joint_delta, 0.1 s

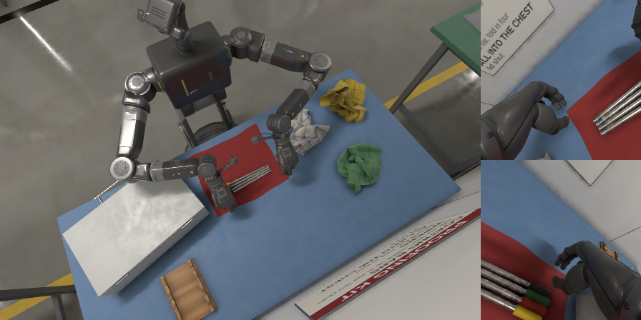R joints 77 37 -83 105 42 -77 71, 530 -114 902, 1 0 -100, 100 1 1, 21, tips 15 29 124, 24 65 125, 6 64 125, -9 40 66, -21 39 60. L joints 82 46 -84 111 50 -72 64, 514 150 932, 1 0 -100, -99 11 -1, 21, tips 15 -29 124, 24 -65 126, 6 -65 125, -10 -40 66, -21 -39 59. Torso joints 286. Base. Camera 824 -136 2019, -36 12 -92, 46 89 -6

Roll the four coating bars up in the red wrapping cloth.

R496498498494495505500499t500500500i500501500m500500500l499500500 L486470494482470490533501t500500500i500500500r500500500l500500500 B500500500
